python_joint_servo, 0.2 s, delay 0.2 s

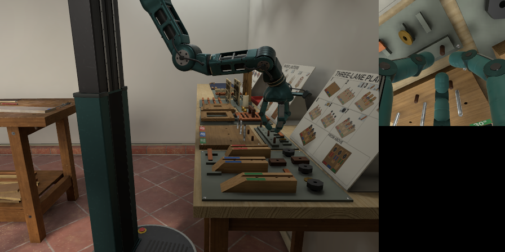R joints 11 23 73 32 -71 125, 554 -36 70, 0 0 -100, -76 -65 0, 22, tips 0 -20 152, 16 10 153, -17 10 152. Torso joints 841. Base. Camera 449 -965 321, -21 94 -26, 98 21 -1
arm.servo_j([0.191, 0.399, 1.275, 0.557, -1.245, 2.181])
arm.gripper.move(0.022)
arm.move_thumb(0.000, -0.020, 0.152)
arm.move_index(0.016, 0.010, 0.153)
arm.move_middle(-0.017, 0.010, 0.152)
torso.move(0.841)
base.move(0.000, 0.000, 0.000)

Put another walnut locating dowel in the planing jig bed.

arm.servo_j([0.193, 0.405, 1.194, 0.573, -1.182, 2.137])
arm.move_index(0.017, 0.010, 0.153)
